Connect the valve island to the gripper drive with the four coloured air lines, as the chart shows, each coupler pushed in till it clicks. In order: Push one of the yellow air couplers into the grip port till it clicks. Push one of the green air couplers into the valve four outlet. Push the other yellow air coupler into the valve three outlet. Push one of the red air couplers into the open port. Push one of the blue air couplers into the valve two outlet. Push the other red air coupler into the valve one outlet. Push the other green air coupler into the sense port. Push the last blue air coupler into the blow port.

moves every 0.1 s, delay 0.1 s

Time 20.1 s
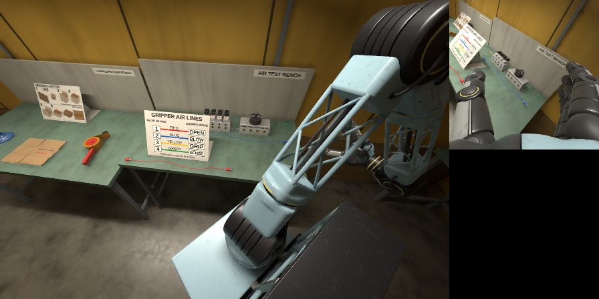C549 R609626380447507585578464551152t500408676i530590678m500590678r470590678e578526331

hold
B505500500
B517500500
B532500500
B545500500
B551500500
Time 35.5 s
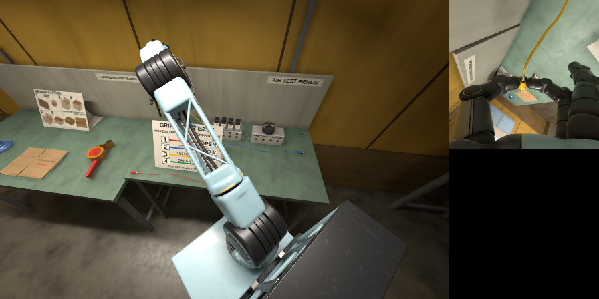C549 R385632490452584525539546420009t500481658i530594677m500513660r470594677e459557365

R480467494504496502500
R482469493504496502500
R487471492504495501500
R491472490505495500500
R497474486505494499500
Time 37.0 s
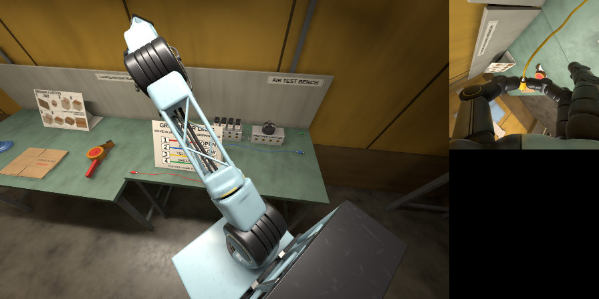C549 R376608482447580527551555434009t500481658i530594677m500513660r470594677e459548357

R505495493502496497500
R511490485504492494500
R519487479505487491500t500510494m500487494
R525491478505484488500t500512492m500484491
R532497480505481485500t500514491m500481489
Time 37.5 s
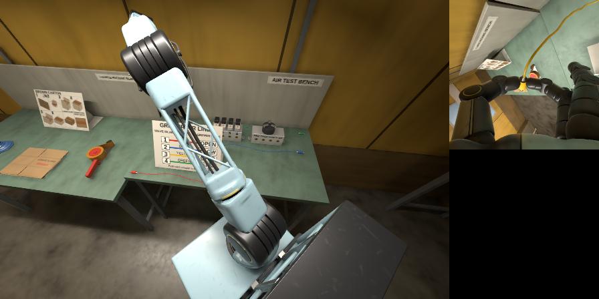C549 R380604477450583525562554443009t500481658i530594677m500513660r470594677e461543353

R537502481504480482500t500515490m500479487
R541507483503480480500t500517489m500476485
R542511487502480480500t500518488m500474483
R543514490502479481500
R544515491502479481500t500520487m500472482
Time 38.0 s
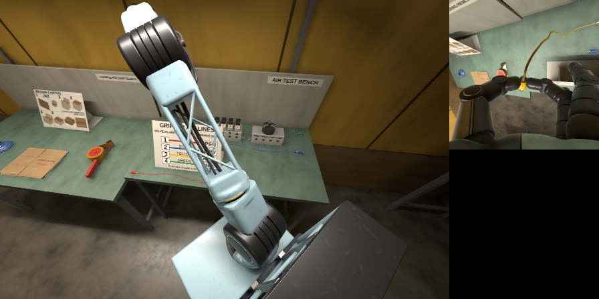C549 R401607467470594518591533476009t500481658i530594677m500514660r470594677e466536347

R545516491502479482500
R545518492502478484500
R545518492503477486500
R544516492504476487500
R542514491504475487500
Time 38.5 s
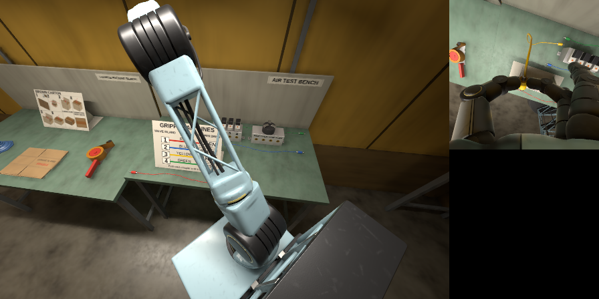C549 R427617462493598516597503523009t500482658i530594677m500514660r470594677e472529341

R540514491504475486500
R539513491504476486500
R538512491503476487500
R538512491501475487500
R539513491500475488500
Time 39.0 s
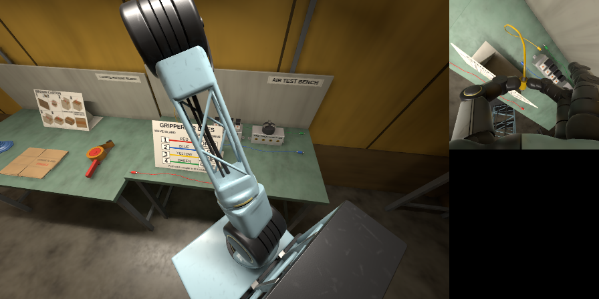C549 R447623458506597523577481560009t500482658i530594677m500514660r470594677e478523336

R539513491500475489500
R540512491499474490500
R540513491498474491500
R540514491498474492500
R541514491498473494500
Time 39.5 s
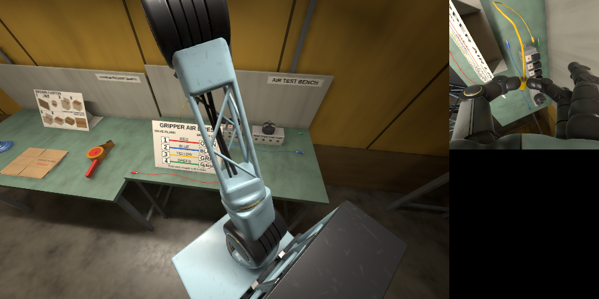C549 R471631453512596527529471591009t500482658i530594677m500514660r470594677e491517331

R541515491499473495500
R541517492501473496500
R540517491501473496500
R538517492502476496500
R535517493503478497500
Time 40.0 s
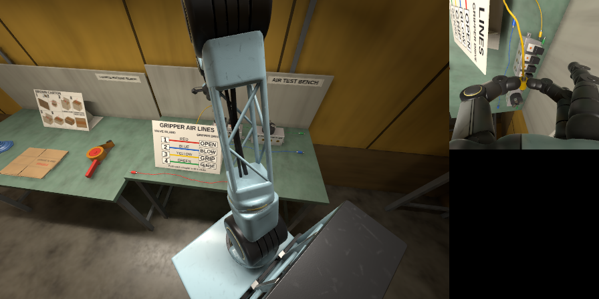C549 R491639449507595531483470594009t500482658i530594677m500514660r470594677e502513329

R531517493503480498500
R528515494502483498500
R526515495502484498500
R524516495502485498500
R523515495502487498500
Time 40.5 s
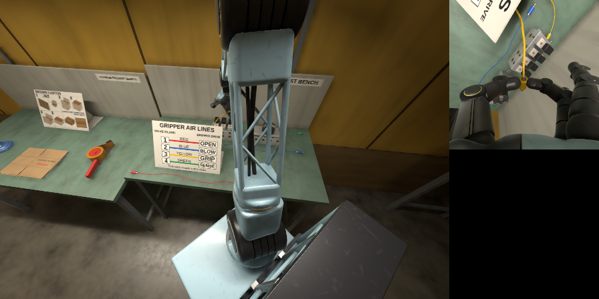C549 R507648445498593537449468580009t500482658i530594677m500514660r470594677e514512329

R520514496502488498500
R518514497502489498500
R518514497502489498500
R517514496502489499500
R516514497502490499500
